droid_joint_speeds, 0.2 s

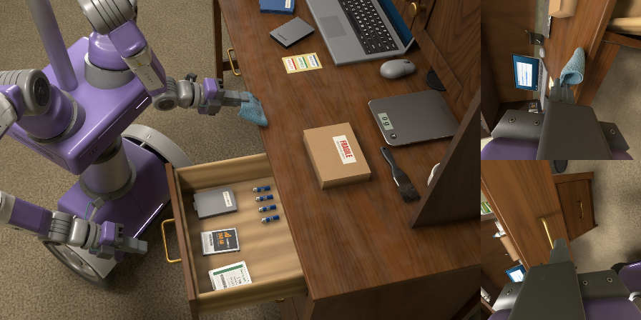R joints 60 47 18 128 106 30 -109, 405 -247 70, 65 49 -58, -46 -35 -81, 0. L joints -58 59 -40 140 -108 55 97, 421 213 213, 66 67 -34, -23 -24 -94, 4. Torso joints 90. Camera 948 -633 1300, -31 50 -81, 84 54 0

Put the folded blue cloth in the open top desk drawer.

[0.00, 0.00, 0.00, 0.00, 0.00, 0.00, 0.00, 1.00, -0.38, -0.41, -0.06, -0.38, 0.77, -0.11, -1.13, 1.00, -0.001]
